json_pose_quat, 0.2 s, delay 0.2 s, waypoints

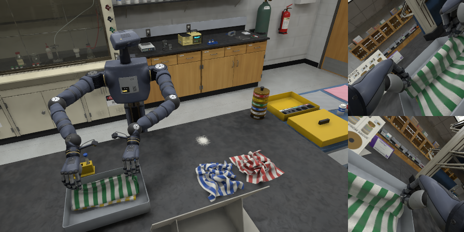R 802 -254 116, 44 2 -90, 90 3 44, 0, tips 16 39 125, 23 50 126, 4 49 125, -13 47 121, -28 48 109. L 769 -29 113, 42 -9 -90, -88 19 -43, 0, tips 16 -40 125, 22 -53 126, 5 -51 126, -13 -47 122, -28 -49 109. Base. Camera 1571 98 899, -84 12 -52, 17 98 -5
{"right": {"position": [0.802, -0.254, 0.116], "rotation": [0.155, 0.675, 0.702, 0.163], "gripper": 0.000, "thumb": [0.016, 0.039, 0.125], "index": [0.023, 0.050, 0.126], "middle": [0.004, 0.049, 0.125], "ring": [-0.013, 0.047, 0.121], "little": [-0.028, 0.048, 0.109]}, "left": {"position": [0.769, -0.029, 0.113], "rotation": [0.140, -0.615, 0.757, -0.172], "gripper": 0.000, "thumb": [0.016, -0.040, 0.125], "index": [0.022, -0.053, 0.126], "middle": [0.005, -0.051, 0.126], "ring": [-0.013, -0.047, 0.122], "little": [-0.028, -0.049, 0.109]}, "base": [0.000, 0.000, 0.000]}

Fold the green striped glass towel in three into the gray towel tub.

{"right": {"position": [0.800, -0.255, 0.113], "rotation": [0.149, 0.676, 0.704, 0.156], "thumb": [0.017, 0.061, 0.116], "index": [0.020, 0.038, 0.120], "middle": [0.005, 0.044, 0.123], "ring": [-0.012, 0.048, 0.122], "little": [-0.028, 0.049, 0.109]}, "left": {"position": [0.767, -0.029, 0.111], "rotation": [0.137, -0.615, 0.759, -0.163], "thumb": [0.017, -0.063, 0.114], "index": [0.020, -0.038, 0.120], "middle": [0.005, -0.044, 0.122], "little": [-0.028, -0.050, 0.110]}, "base": [0.000, 0.000, -0.001]}
